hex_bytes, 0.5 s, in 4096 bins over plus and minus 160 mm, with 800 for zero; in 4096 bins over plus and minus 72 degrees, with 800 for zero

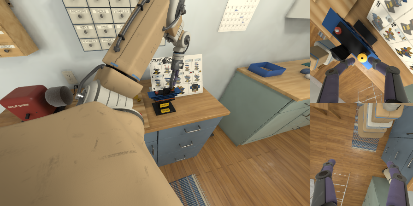R 328 265 -132, 0 100 0, -42 0 91, 126, tips 0 -74 146, 0 74 147. L 108 339 535, -8 98 -15, 45 17 88, 32, tips 0 25 147, 0 -23 147. Base. Head 65 42. Camera 520, 0 67 74, 100 0 0

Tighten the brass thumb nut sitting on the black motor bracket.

8008008008008008000008008008008008008008057F7803807802172BF3800800800800800800800800800800800
